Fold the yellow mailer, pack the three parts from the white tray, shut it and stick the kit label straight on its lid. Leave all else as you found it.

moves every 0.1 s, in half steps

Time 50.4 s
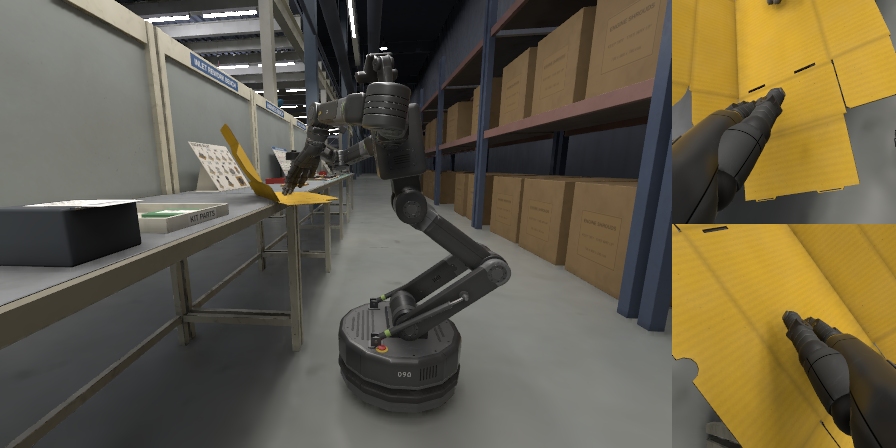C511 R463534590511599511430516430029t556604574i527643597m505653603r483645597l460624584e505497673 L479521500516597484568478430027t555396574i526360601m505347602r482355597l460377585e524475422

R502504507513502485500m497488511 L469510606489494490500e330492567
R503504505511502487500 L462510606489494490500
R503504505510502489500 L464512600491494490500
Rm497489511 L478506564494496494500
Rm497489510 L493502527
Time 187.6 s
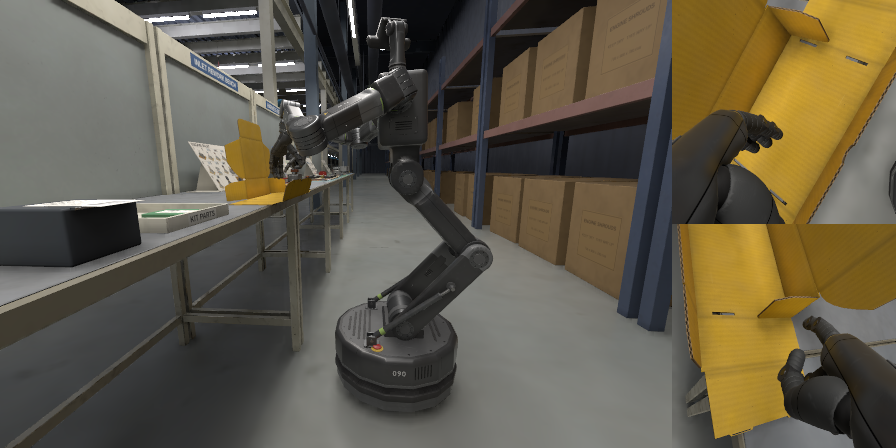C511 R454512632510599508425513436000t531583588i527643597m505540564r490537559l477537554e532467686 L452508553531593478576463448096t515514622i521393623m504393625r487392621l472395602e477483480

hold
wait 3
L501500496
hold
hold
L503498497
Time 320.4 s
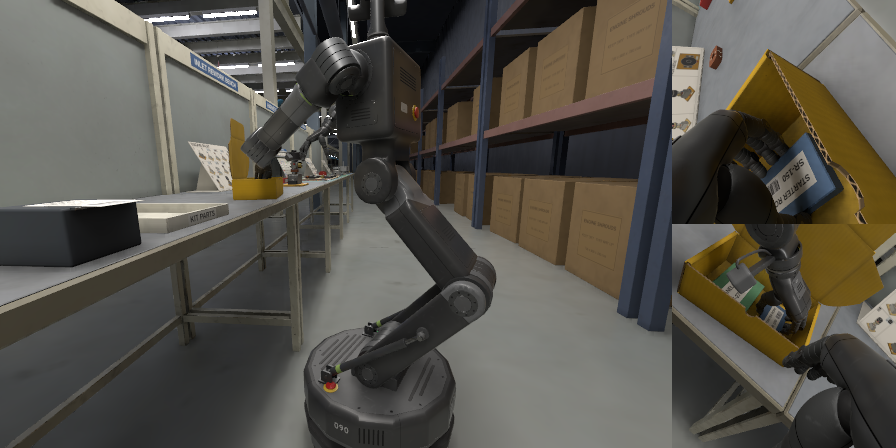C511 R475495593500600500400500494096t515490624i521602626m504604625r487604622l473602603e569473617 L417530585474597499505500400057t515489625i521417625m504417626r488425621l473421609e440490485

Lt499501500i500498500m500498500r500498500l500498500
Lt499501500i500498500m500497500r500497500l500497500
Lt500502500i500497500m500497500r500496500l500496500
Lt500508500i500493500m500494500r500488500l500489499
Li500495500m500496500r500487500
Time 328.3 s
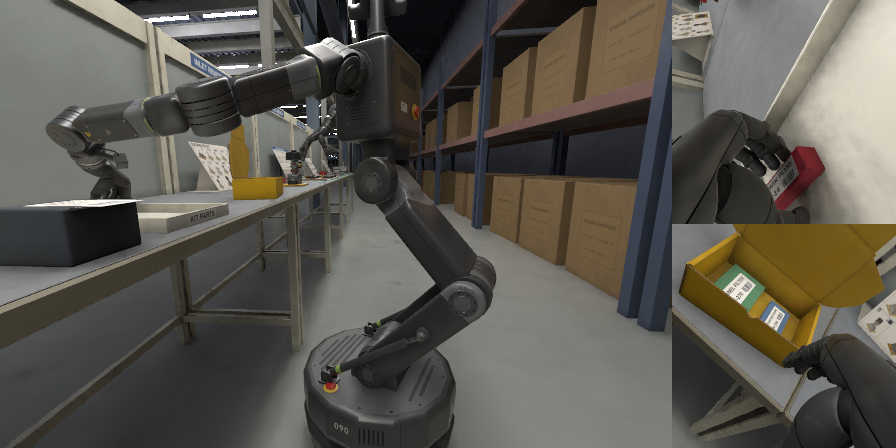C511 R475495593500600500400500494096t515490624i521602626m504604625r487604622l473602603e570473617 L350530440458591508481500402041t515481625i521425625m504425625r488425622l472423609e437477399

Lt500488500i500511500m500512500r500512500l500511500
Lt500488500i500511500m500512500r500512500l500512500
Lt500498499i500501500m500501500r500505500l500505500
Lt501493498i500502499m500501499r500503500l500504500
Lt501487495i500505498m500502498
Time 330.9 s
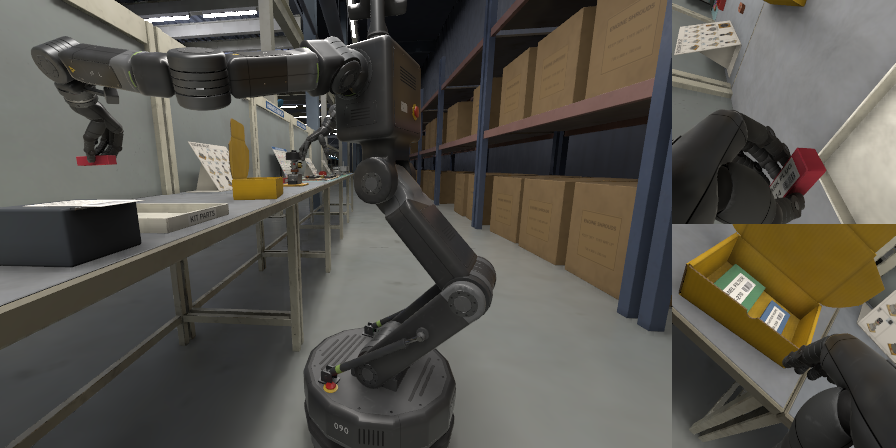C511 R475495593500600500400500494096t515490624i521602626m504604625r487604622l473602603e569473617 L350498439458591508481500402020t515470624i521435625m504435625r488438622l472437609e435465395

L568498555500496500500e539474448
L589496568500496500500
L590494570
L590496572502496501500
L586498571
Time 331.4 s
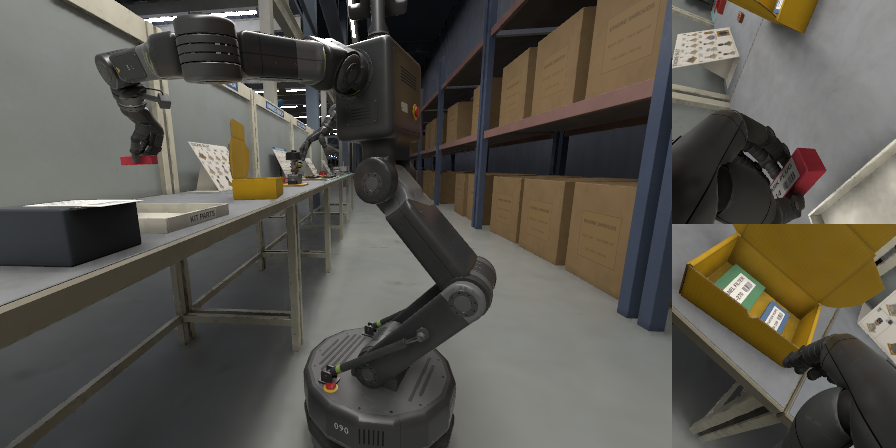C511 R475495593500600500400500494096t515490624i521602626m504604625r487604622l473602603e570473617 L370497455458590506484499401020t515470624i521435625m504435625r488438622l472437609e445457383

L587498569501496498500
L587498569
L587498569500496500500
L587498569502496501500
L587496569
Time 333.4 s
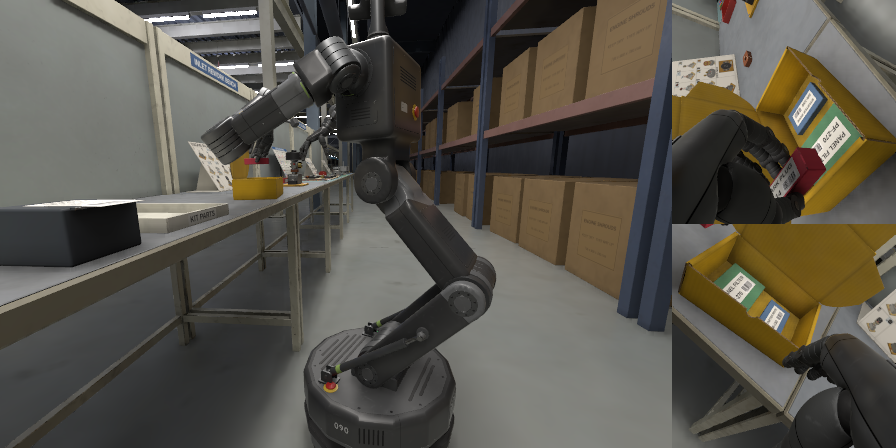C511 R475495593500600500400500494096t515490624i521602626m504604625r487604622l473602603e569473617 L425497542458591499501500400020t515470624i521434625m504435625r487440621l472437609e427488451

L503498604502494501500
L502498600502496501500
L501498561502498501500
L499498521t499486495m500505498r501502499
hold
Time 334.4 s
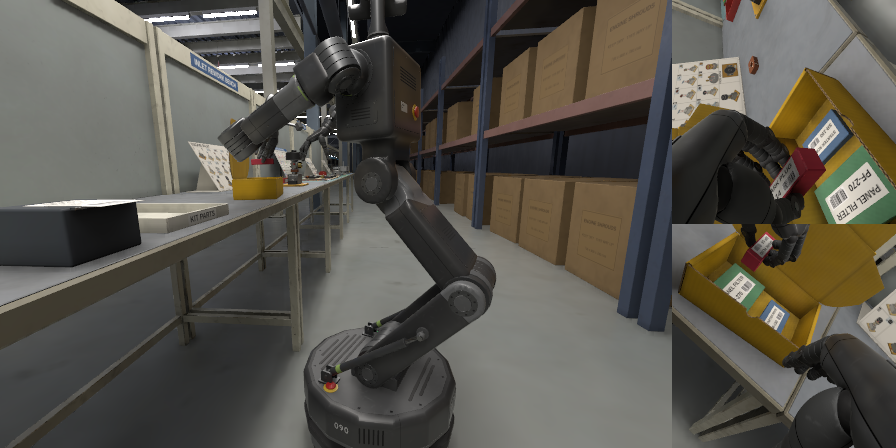C511 R475495593500600500400500494096t515490624i521602626m504604625r487604622l473602603e569473617 L425497561458591498505500400020t515470624i521435625m504435625r488439621l472437609e429486469

hold
hold
hold
hold
L476530496
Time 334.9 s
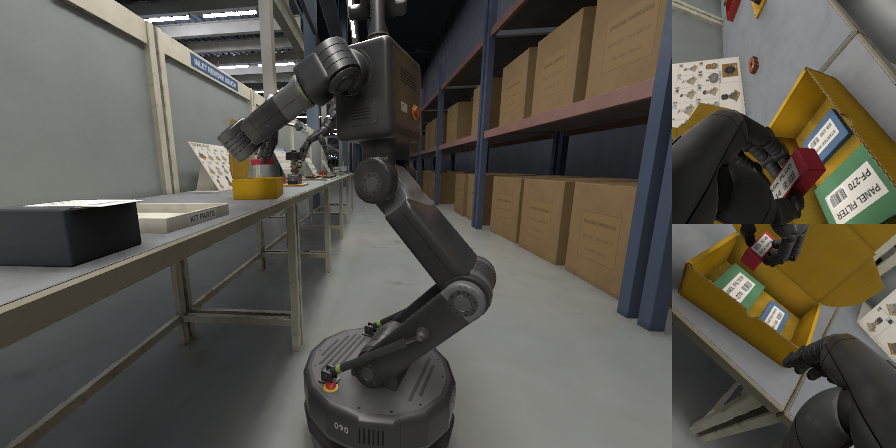C511 R475495593500600500400500494096t515490624i521602626m504604625r487604622l473602603e569473617 L425498561458591498504500400020t515470624i521435625m504435625r488439621l472437609e429486469

L456564494500498500500
L459584490
L479582495
L492580497
L501574498
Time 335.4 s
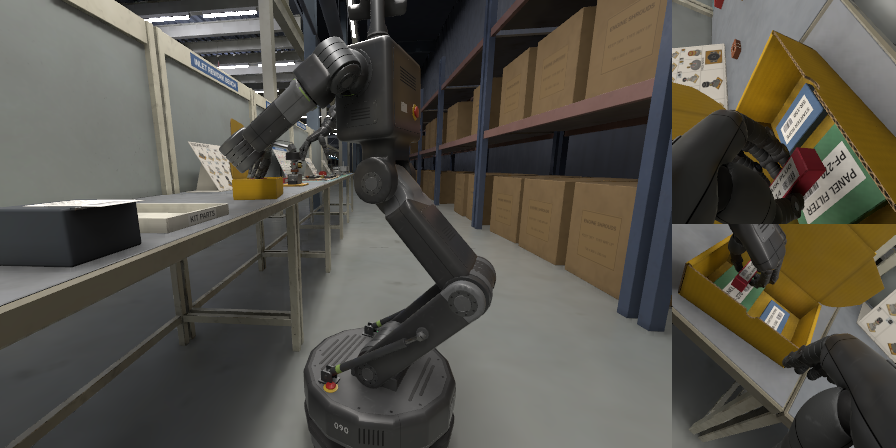C511 R475495593500600500400500494096t515490624i521602626m504604625r487604622l473602603e569473617 L418519560458591497506499400020t515470624i521435625m504435625r488439621l472437609e432494463

L501556498
L501538496
L501518498
hold
L501496498
hold
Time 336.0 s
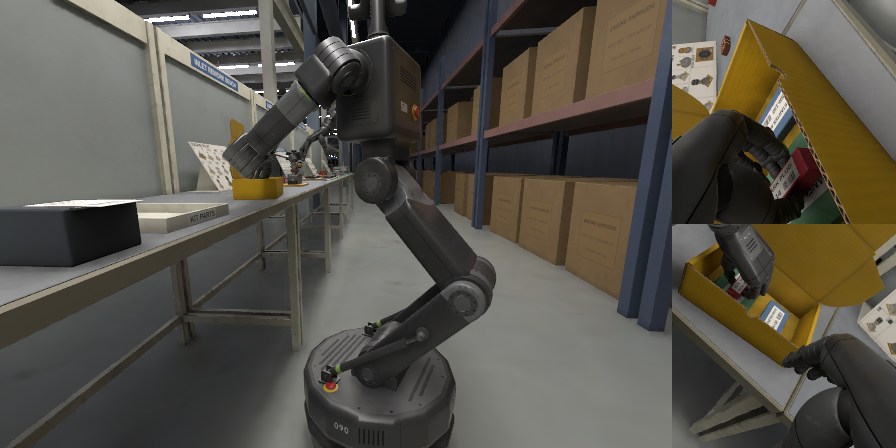C511 R475495593500600500400500494096t515490624i521602626m504604625r487604622l473602603e569473617 L418526560458591497505500400020t515470624i521435625m504435625r488439621l472437609e435497461

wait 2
Lt499489497i500506498m500504498r500501500
Lt500496499i500502499m500501499
Lt500501500i500499500m500499500r500499500l500499500
Lt500501500i500499500m500499500r500498500l500498500
Lt500502500i500498500m500498500r500497500l500497500
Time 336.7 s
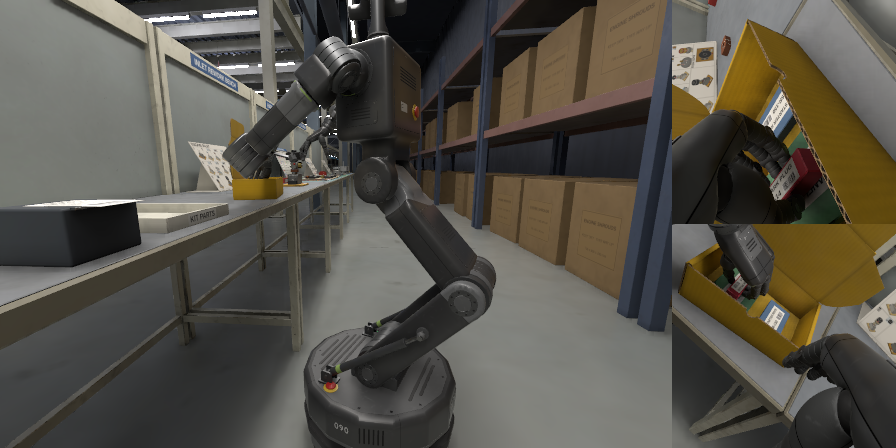C511 R475495593500600500400500494096t515490624i521602626m504604625r487604622l473602603e569473617 L418526560458591497505500400023t515472624i521433625m504434625r488439621l472436609e435497461

Lt500502500i500497500m500497500r500497500l500497500
Lt500507500i500494500m500494500r500493500l500493500
Lt500507500m500494500r500490500l500489500
hold
Lr500495500
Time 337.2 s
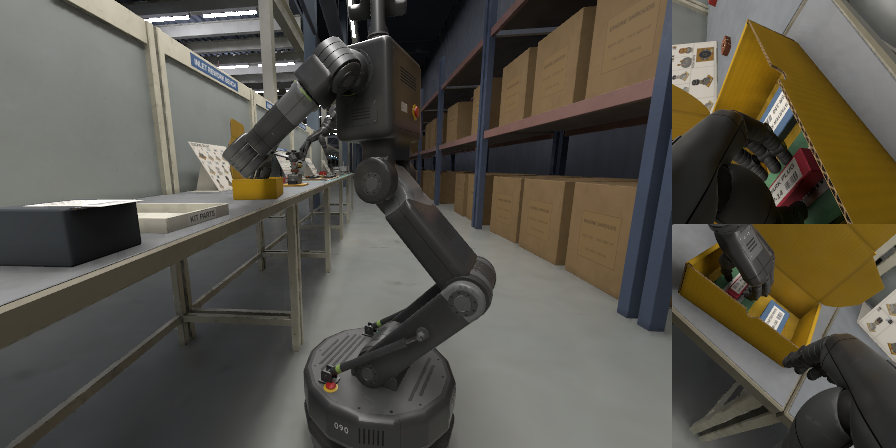C511 R475495593500600500400500494096t515490624i521602626m504604625r487604622l473602603e569473617 L418526560458591497505500400037t515479624i521427625m504427625r488428621l472425609e435497461

hold
hold
L501494498
L501476498e489486503
L503452499
L507424498
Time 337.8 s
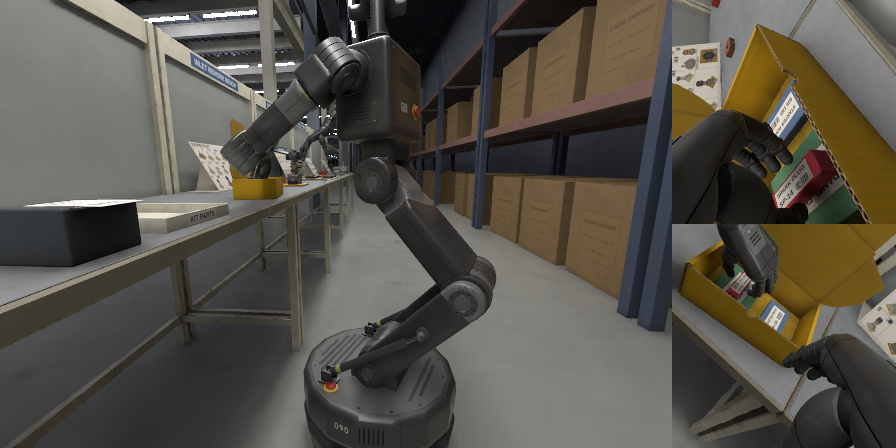C511 R475495593500600500400500494096t515490624i521602626m504604625r487604622l473602603e569473617 L418523560458590498505500400038t515480624i521427625m504426625r488426621l472423609e433495461

L513406494
L511414474502496494500
L507434448502492488500
L500454420503486484500
L495468401504484480500
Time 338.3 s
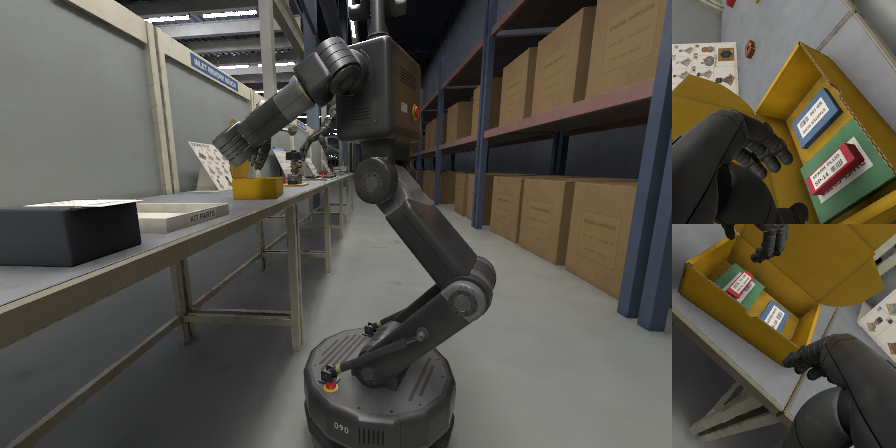C511 R475495594500600500400500494096t515490624i521602626m504604625r487604622l473602603e569473617 L420503551464593497511501401038t515480624i521427625m504426625r488426621l472423609e429490458

L494478392505482479500
L495478391503482478500
L496478393503482478500
L496478393503482478500
L495478391503482478500
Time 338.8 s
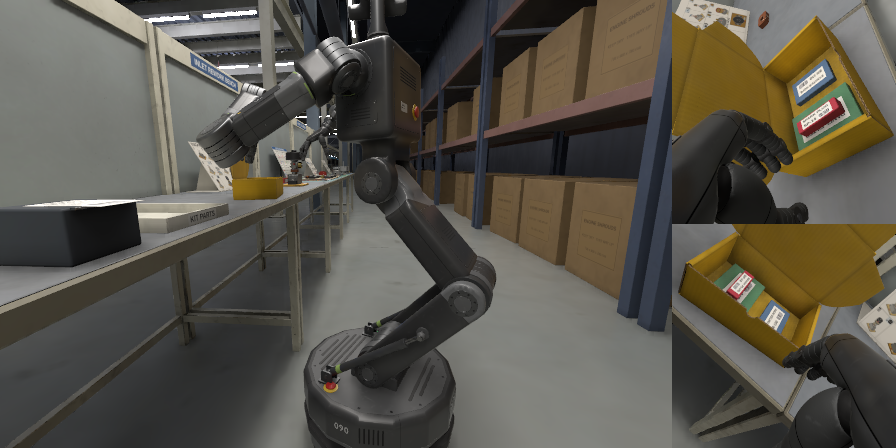C511 R475495593500600500400500494096t515490624i521602626m504604625r487604622l473602603e570473617 L420497524482598498526502404038t515480624i521427625m504426625r488426621l472423609e429490435

L495478391503482478500
L495478391503482478500
L496480399505482479500
L496486435503488486500
L498496474500496494500
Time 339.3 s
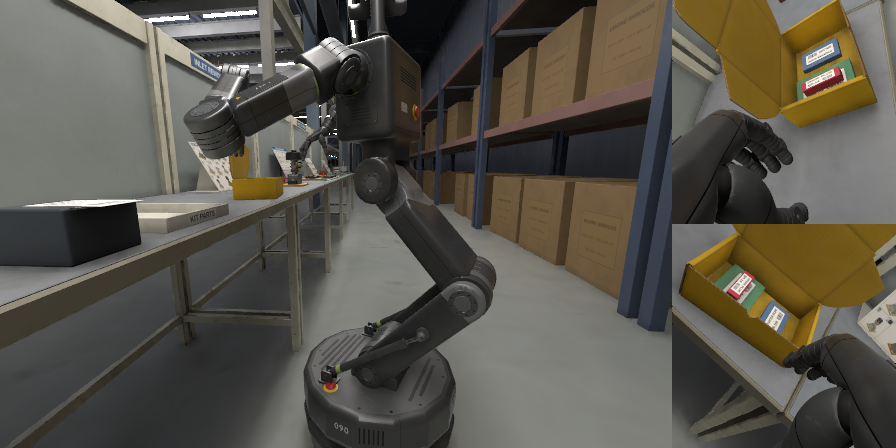C511 R475495593500600500400500494096t515490624i521602626m504604625r487604622l473602603e570473617 L419493500499600500540501408038t515480624i521427625m504426625r488426621l472423609e434485411

hold
L499500502
hold
hold
hold
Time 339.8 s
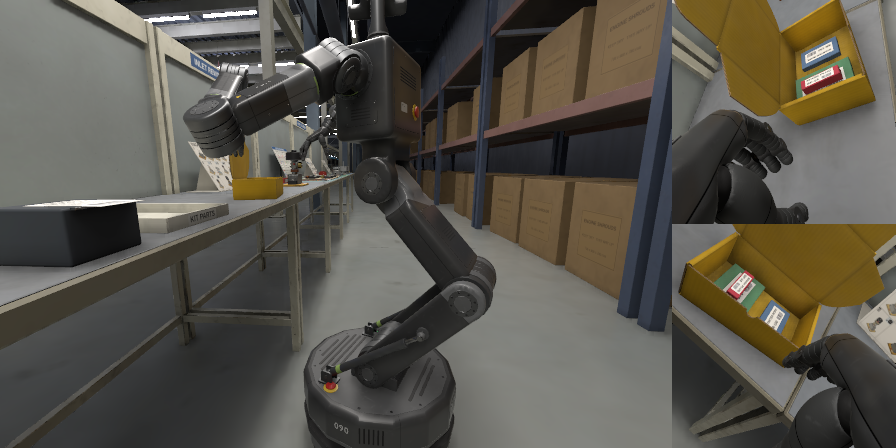C511 R475495593500600500400500494096t515490624i521602626m504604625r487604622l473602603e569473617 L419493500500600500540500408038t515480624i521427625m504426625r488426621l472423609e434485411

B500495505
B501487513
B502477522
B503468530
B504459538
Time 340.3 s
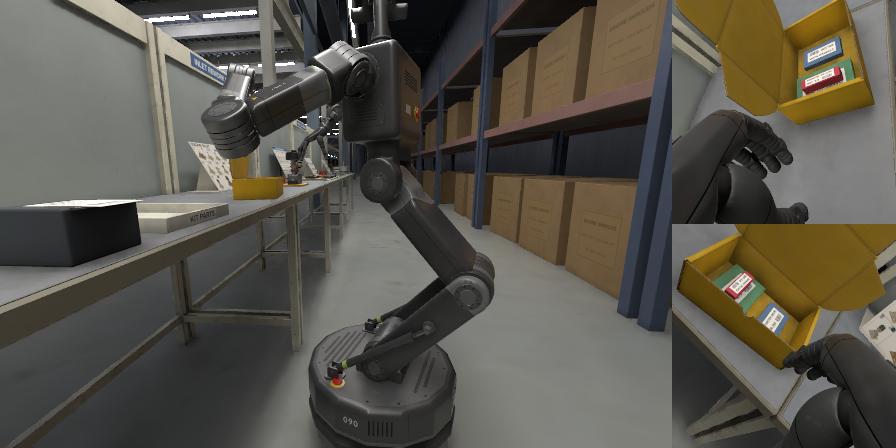C511 R473495598500600500401500487096t515490624i521602626m504604625r487604622l473602603e566473627 L424493501500600500547500411038t515480624i521427625m504426625r488426621l472423609e442485414

B505451546
B506445552
B507441556
B508437560
B508435562
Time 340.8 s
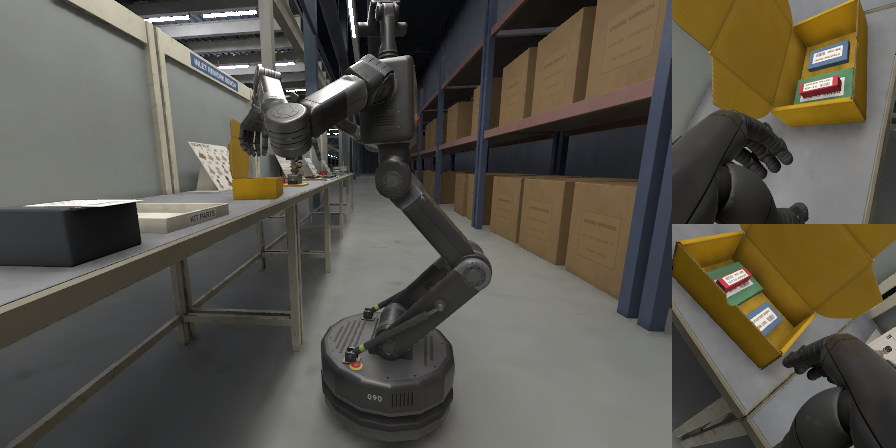C511 R465495611500600500405500470096t515490624i521602626m504604625r487604622l473602603e550473658 L434493507500600500561500421038t515480624i521427625m504426625r488426621l472423609e470485425

B508435562
B508436561
B508438560
B507442556
B506447550
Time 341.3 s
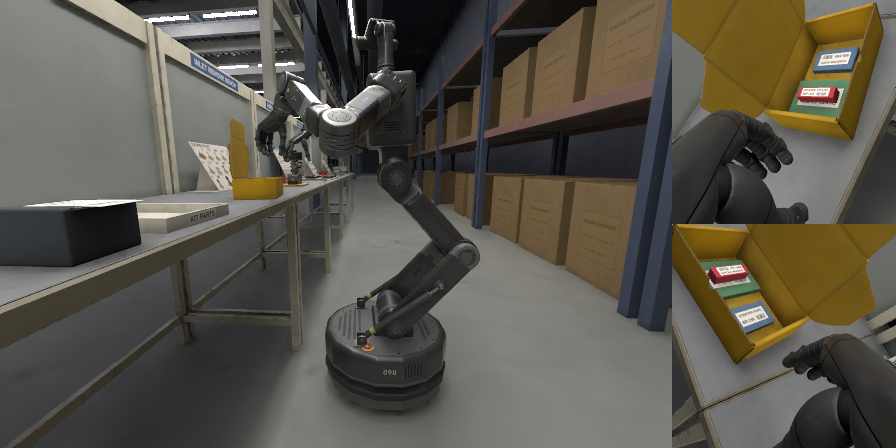C511 R451495627500600500415500448096t515490624i521602626m504604625r487604622l473602603e526473689 L446493518500600500578500438038t515480624i521427625m504426625r488426621l472423609e498485444

B505455543
B504462536
B502471528
B501480519
B501490510
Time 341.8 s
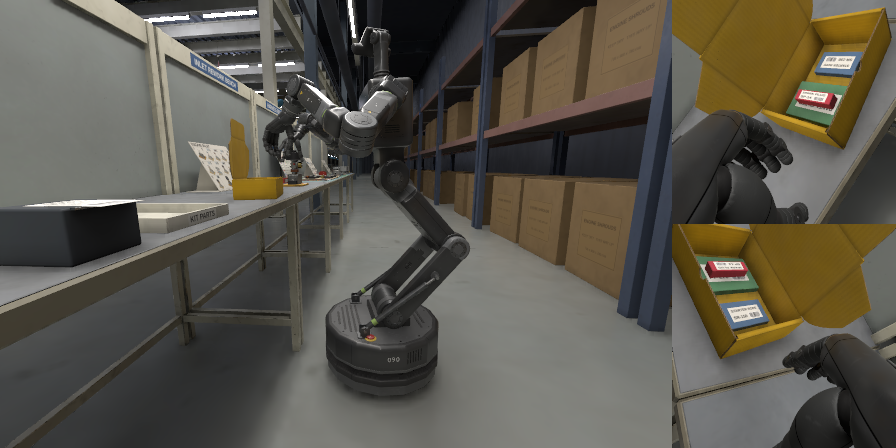C511 R444495632500600500421500439096t515490624i521602626m504604625r487604622l473602603e509473704 L450493523500600499585500447038t515480624i521427625m504426625r488426621l472423609e512485457

hold
hold
hold
hold
hold
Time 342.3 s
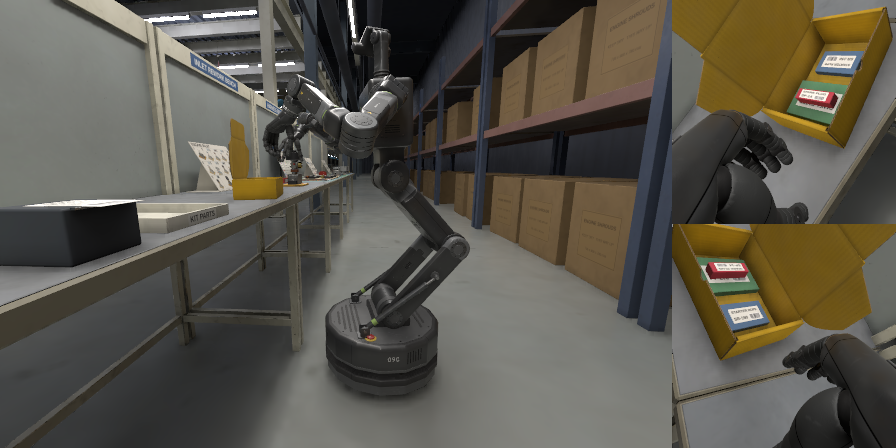C511 R444495631500600500421500439096t515490624i521602626m504604625r487604622l473602603e508473704 L450493523500600500585500447038t515480624i521427625m504426625r488426621l472423609e512485458

hold
hold
hold
R501496498 L501496498
R500486500e501490498 L500486500e502480494
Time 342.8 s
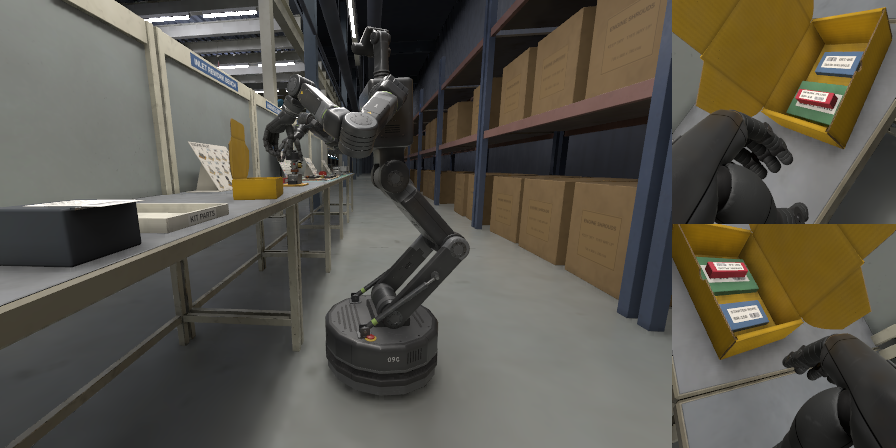C511 R444495632500600500421500439096t515490624i521602626m504604625r487604622l473602603e508473704 L450492523500600500585500447038t515480624i521427625m504426625r488426621l472423609e511485458

R502468501e503474499 L502470501e505458491
R502452501e503460497 L503454499e505442491
R503446499e499456496 L503446499e503438492
R501448498e499458496 L500448500e502442494
R499454497e501458496 L498454499e503446497
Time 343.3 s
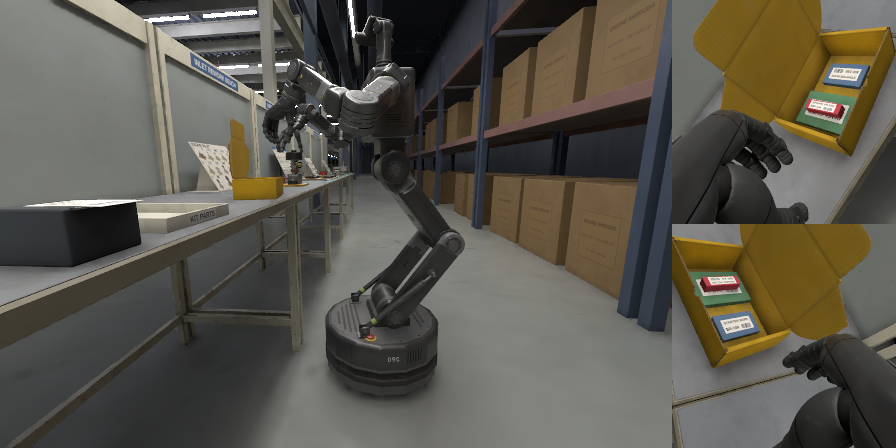C511 R444483632500600500421500439096t515490624i521602626m504604625r487604622l473602603e508464704 L450480523500600500585500447038t515480624i521427625m504426625r488426621l472423609e512472456

R498462499e503458497 L498462499e508448496
R500472500e506464500 L500472500e510454495
Le508474494
hold
hold
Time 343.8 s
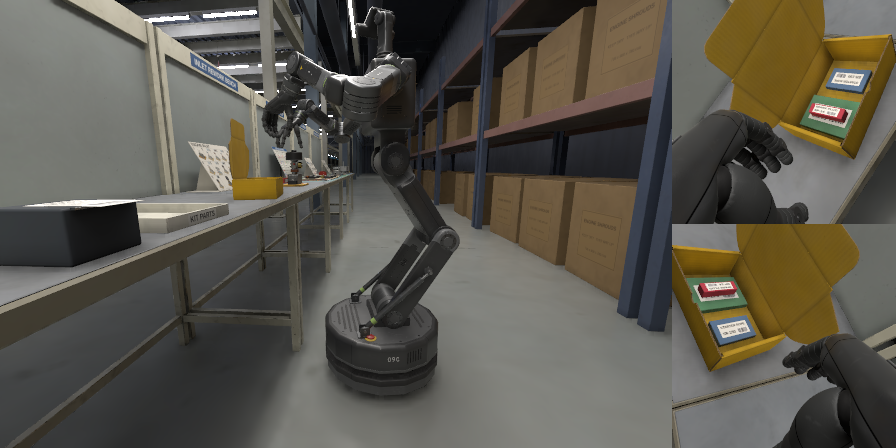C511 R444479632500600500421500439096t515490624i521602626m504604625r487604622l473602603e509457703 L450476523500600500585500447038t515480624i521427625m504426625r488426621l472423609e514463455

L501496498
hold
R500498500 Lt500498500i500497500m500496500r500497500l500496500
Lt502484501i500484501m500487501r500484501l503496500
Lt502483500i500486501m500484502r500484501l502485497
Lt502481499i501484500m500484502r500484500l500486497
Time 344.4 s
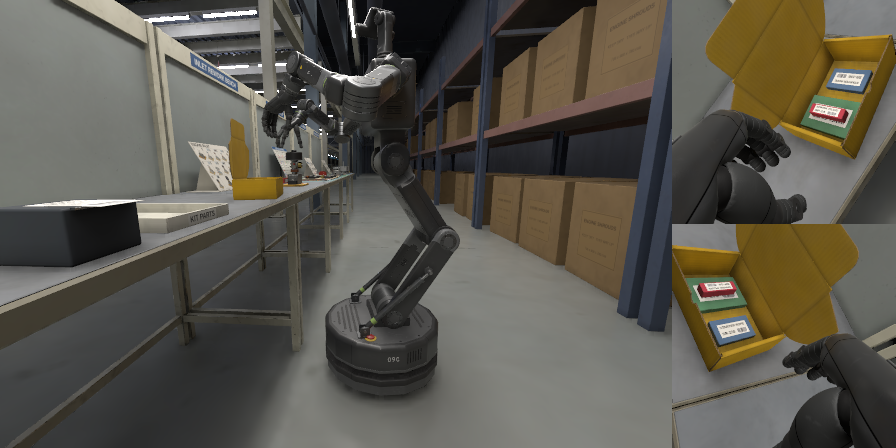C511 R444479632500600500421500439096t515490624i521602626m504604625r487604622l473602603e509457703 L450476523500600500585500447039t516469625i521415626m504415626r488414622l474417609e514463455

Li502484498m501483500r498484498l497487497
Li502484497m501483499r498484498l495487495
Li502484496m500483498r498484497l495488495
Li502484495m500483497r498484495l496488494
Li501484494m500483495r499484494l497489493
